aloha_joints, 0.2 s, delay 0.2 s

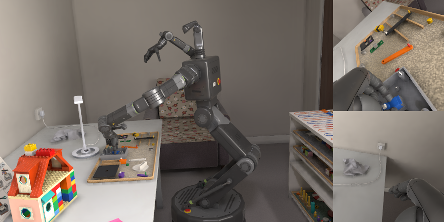R joints 105 61 -63 102 -82 83 -133, 461 -226 478, -5 41 -91, 99 12 0, 96, tips 15 -12 123, 21 106 124, 4 106 125, -13 107 122, -28 104 102. L joints 44 78 -66 66 132 -67 -102, 369 522 40, 0 -1 -100, -34 94 -1, 2, tips 16 -36 124, 17 -61 125, 6 -45 62, -10 -43 56, -22 -42 51. Torso joints 286. Base. Camera -648 1992 696, 41 -88 -24, -91 -40 -7
[0.765, 1.356, -1.147, 1.147, 2.312, -1.168, -1.783, 0.02, 0.016, -0.036, 0.124, 0.017, -0.061, 0.125, 0.006, -0.045, 0.062, -0.010, -0.043, 0.056, -0.022, -0.042, 0.051, 1.835, 1.066, -1.099, 1.786, -1.429, 1.442, -2.317, 1.00, 0.015, -0.012, 0.123, 0.021, 0.106, 0.124, 0.004, 0.106, 0.125, -0.013, 0.107, 0.122, -0.028, 0.104, 0.102, 0.286, 0.000, 0.000, 0.000]

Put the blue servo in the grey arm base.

[0.754, 1.337, -1.149, 1.125, 2.314, -1.162, -1.800, 0.00, 0.020, -0.063, 0.112, 0.020, -0.035, 0.113, 0.006, -0.045, 0.062, -0.010, -0.043, 0.056, -0.022, -0.042, 0.051, 1.836, 1.064, -1.100, 1.784, -1.429, 1.443, -2.316, 1.00, 0.015, -0.012, 0.123, 0.021, 0.106, 0.124, 0.004, 0.106, 0.125, -0.013, 0.107, 0.122, -0.028, 0.104, 0.102, 0.285, 0.000, 0.000, 0.000]
